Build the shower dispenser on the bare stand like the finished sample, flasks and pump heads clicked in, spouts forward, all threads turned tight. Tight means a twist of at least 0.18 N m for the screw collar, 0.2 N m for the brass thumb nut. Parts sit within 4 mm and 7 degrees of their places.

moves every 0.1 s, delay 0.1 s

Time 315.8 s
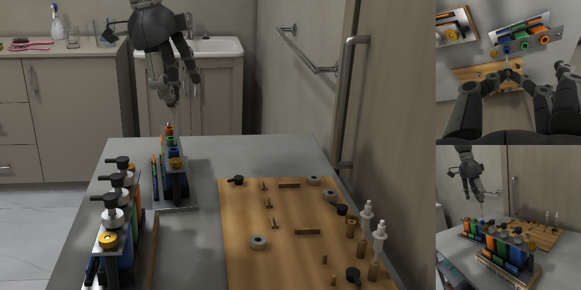C525 R477570465521598502518494598006t500484675i530600674m500513677r470594676e391449421

Ri500497501
Ri500497501
hold
hold
hold
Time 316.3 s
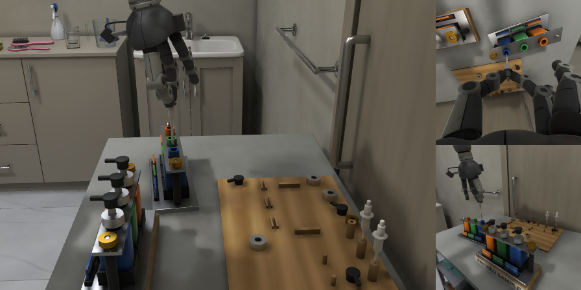C525 R476570466520598502518494598006t500484675i530595676m500513677r470594676e391449421

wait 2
R501507499501500500500
R501514499
R501517499
R500517500
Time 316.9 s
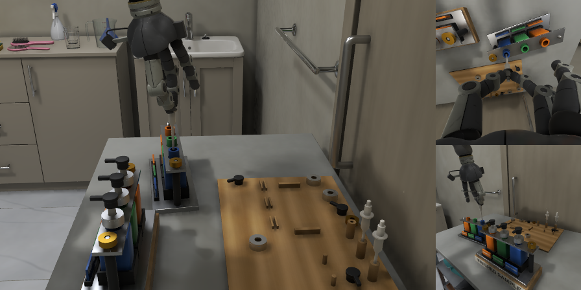C525 R477574465520598503518493598006t500484675i530595676m500513677r470594676e393450421

R499523500
R500529500
R500531500
R500529500
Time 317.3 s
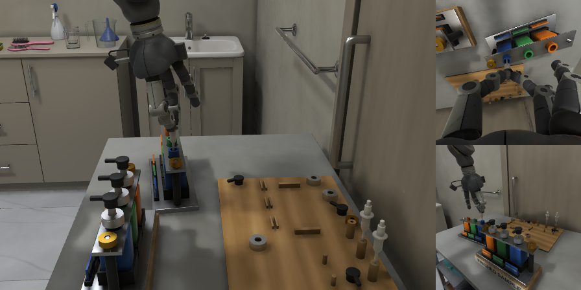C525 R477585465520598503518493598006t500484675i530595676m500513677r470594676e399452423

R499524499
R500518499
R500510500
R500504500
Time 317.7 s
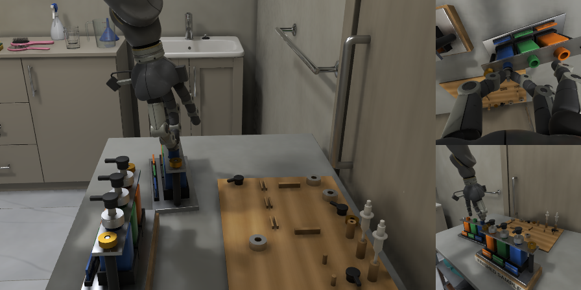C525 R477595465520598503518493598006t500484675i530595676m500513677r470594676e406456425

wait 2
Rt500508497m500488495
Rt500503499m500496499
Rt500499500m500501500
Rt500498500m500502500
Rt500496500m500503500
Rt500496500m500504500
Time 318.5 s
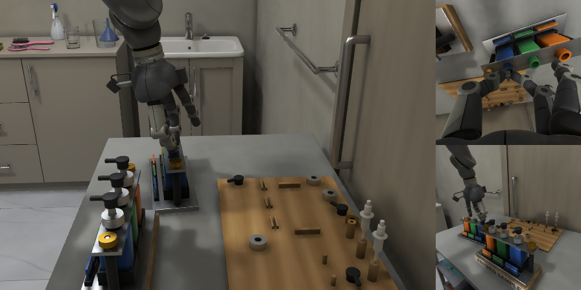C525 R477595465520598503518493598010t500482675i530595676m500515678r470594676e407456425

Rt500487500i500514493m500513500r500514492
Rt500490500i500520489r500520489
Rt500492500i500522486r500520488
Ri500516489r500517488
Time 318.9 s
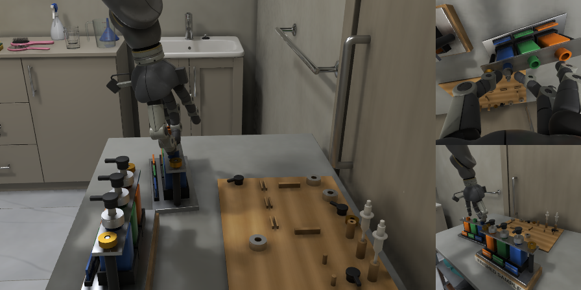C525 R477596465520598503518493598029t500473676i530606671m500525678r470605671e407456425

Ri500511491r500512491
hold
R500499500i500502498r500504497
R500497500i500505496r500501499
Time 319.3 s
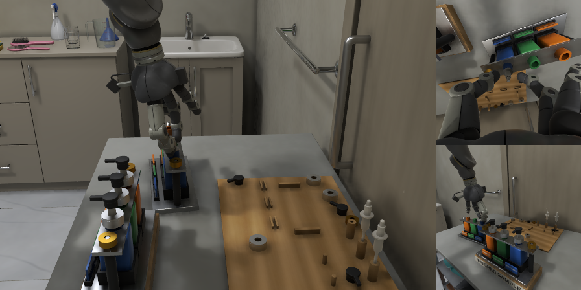C525 R477596465520598503518493598035t500470676i530621661m500529678r470623658e407456425

R501496500i500505496
R505497498500499500500i500505496
R512498496500496500500r500503497
R528499490499491499500i500501499
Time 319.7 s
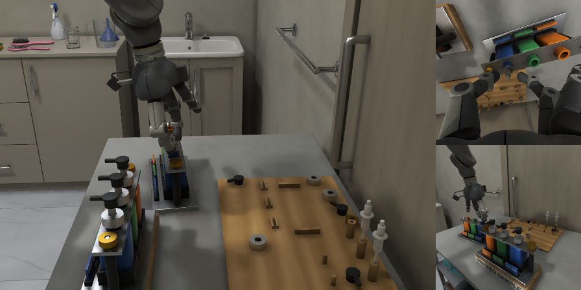C525 R478594465520598503517493598036t500470676i530624658m500529678r470622660e406456424

R543499484499486499500
R554500481499483499500
R559500480499481498500
R560500480499480498500
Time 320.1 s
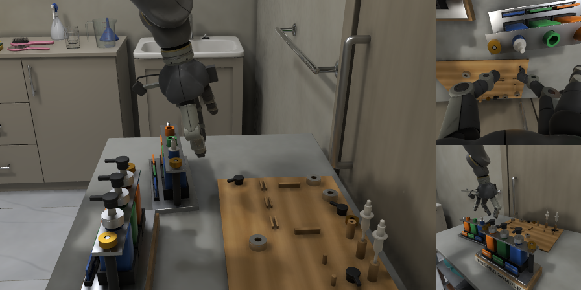C525 R495594459520598505498495600036t500470676i530625657m500529678r470622659e416461418

R560500479499480497500
R560500478500481497500
R560500479500481497500
R560500480500480497500
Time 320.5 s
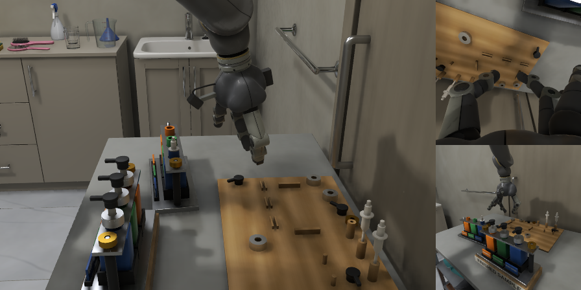C525 R521594450520597511468496595036t500470676i530625657m500529678r470622659e431474407

R559502480500480497500
R554509481500483497500
R548517484500485497500
R542523487500487497500
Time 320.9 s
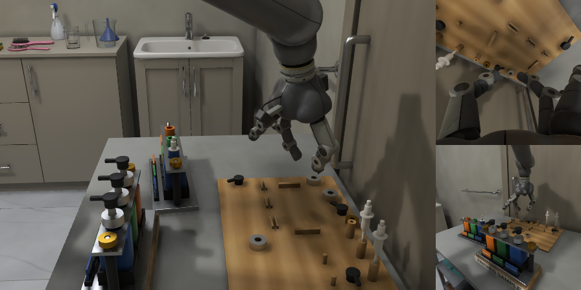C525 R547596441519597516442497581036t500470676i530625657m500529678r470622659e446494401

R535527489500489497500
R530530490500490497500
R525530492500492498500
R517529496500495498500
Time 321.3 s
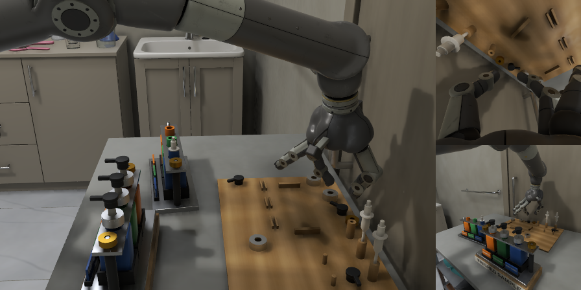C525 R562607435518596520428499569036t500470676i530625657m500529678r470622659e456518403

R510524498
R504513499
R502504500
R501501500
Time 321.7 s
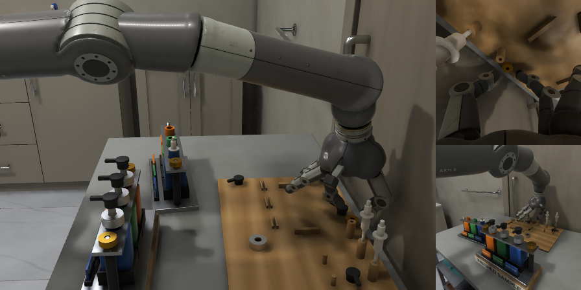C525 R567618434518596521425499566036t500470676i530625657m500529678r470622659e459531407

hold
hold
hold
hold
R500508500500499500500m500499500r500502498
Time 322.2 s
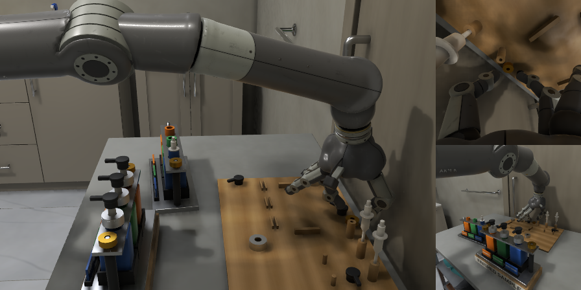C525 R568618434518596521425500566036t500470676i530625657m500529678r470622659e459531407

R500515500t500502499i500498501m500496499
R500515501t500499500i500499500m500500501
R500510501t500504499i500498502m500494498r500502498
R500504500t500500501i500502499m500501501r500504496
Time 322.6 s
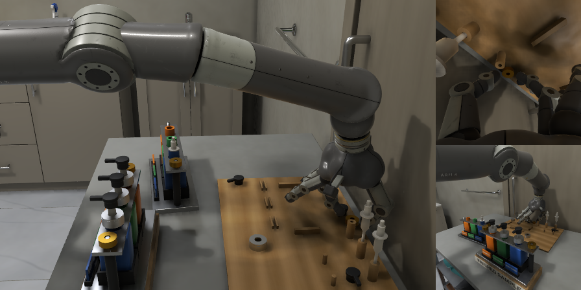C525 R568623434518596521424500565033t500471675i530623658m500527677r470621660e459535408

hold
hold
R500500500r500503497
Rt500504500m500496500
Rt500505500m500495500
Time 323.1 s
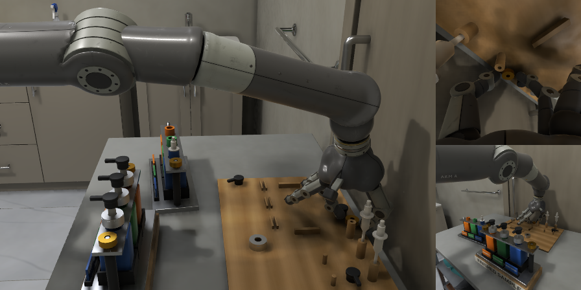C525 R568624434518596521424500565033t500471676i530625657m500526678r470621660e459536408

Rt500505500m500495500r500504496
Rt500505500m500495500
Rt500500499m500495500
Rm500498500
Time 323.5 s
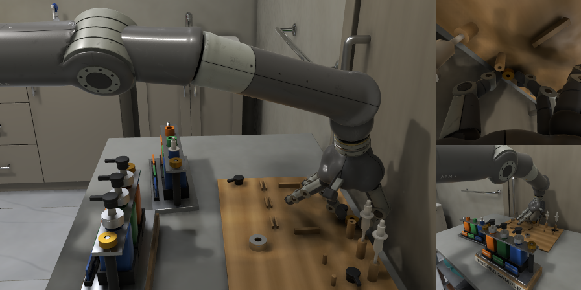C525 R568624434518596521424500565025t500474676i530624657m500523679r470620661e459536408

Rt500506498i500499501m500492497r500504497
Rt500512496i500495504m500485494r500500499
R500500500t500516495i500491507m500480492r500495504
R499494501i500492507r500492506
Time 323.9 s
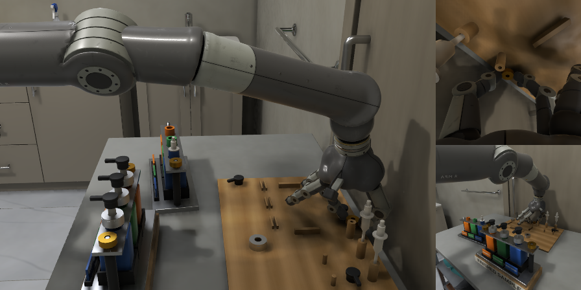C525 R568624434518596521424500565022t500475676i530621660m500520677r470620661e459536408

R497486502i500492506r500492506
R490469507500498500500t500512496i500492506m500485494r500492506
R480457514500495500500t500507498i500492505m500491497r500492505
R470452521500492500500i500492505m500492497r500492505
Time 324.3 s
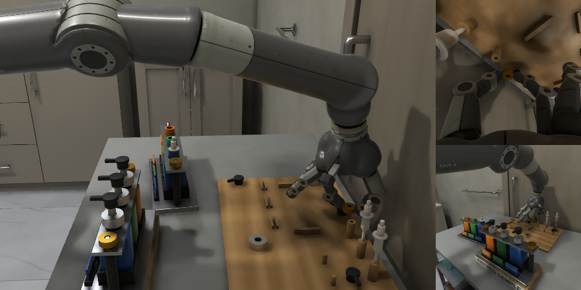C525 R565615436518596521423500563021t500476675i530611668m500520678r470611668e458528406

R463455527500490501500t500508498i500492505m500489496r500492505e482447487
R459461530500489501500t500509497i500492504m500486495r500492504
R455467533500488501500t500510497i500494503m500484494
R452476536500487501500t500511496i500496502m500482493r500496502
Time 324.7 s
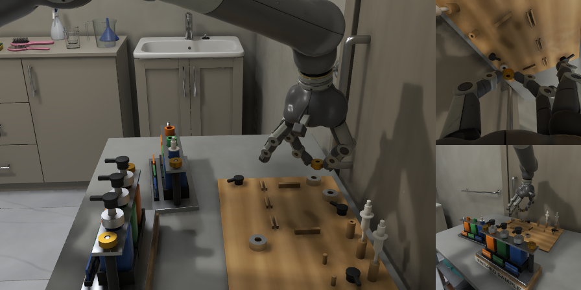C525 R548596449515596523414501551021t500476675i530601673m500521678r470601674e450503400

R451488537501487501500t500513496i500495502m500480492r500495502
R452497536501487501500
R453500535500487501500
R452500536500487501500i500498501
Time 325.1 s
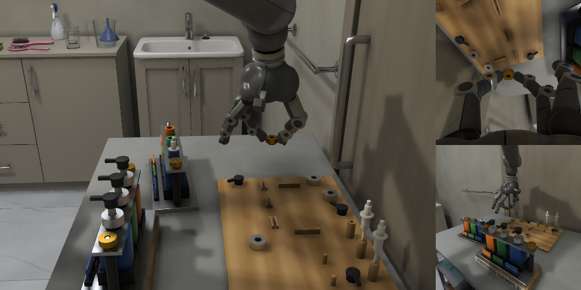C525 R527592464510596526406501533020t500477675i530596676m500521678r470595676e442488400

R452500536500487501500
R452500536500487501500
R452500535500487501500
R452499536501487501500t500510497m500483494
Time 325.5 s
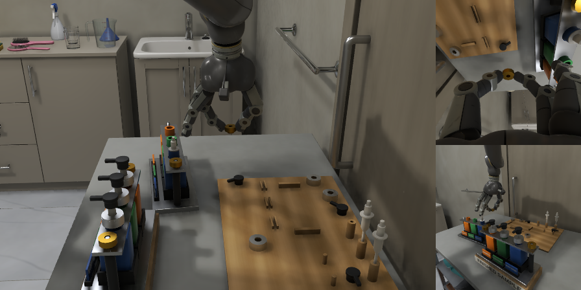C525 R505592481505596527401501514020t500477675i530595676m500521678r470595676e437481403

R452499536501487501500t500512496m500481493
R453500535500488501500t500508497i500499500m500487495r500499501
R453500535500488500500t500506498m500489496
R458500531500489500500t500505498m500491497
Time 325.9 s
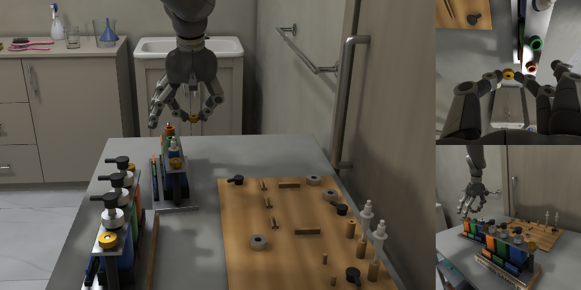C525 R484592497499596527400500495021t500477676i530594677m500521678r470595676e434477408

R466500525500491501500
R477501517500493501500t500506498i500501500m500490496
R487503509m500491497
R496503503r500500499
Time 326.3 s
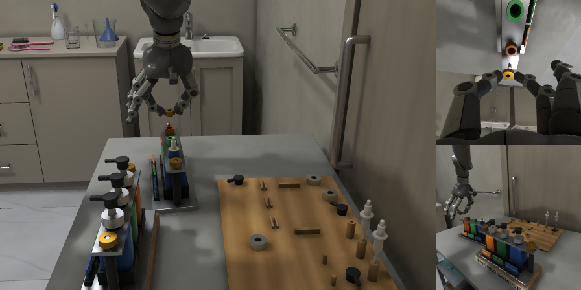C525 R471592506495596527402500483022t500476676i530594676m500521678r470594677e433475413

R499502501501499500500
hold
R500500500
hold
hold
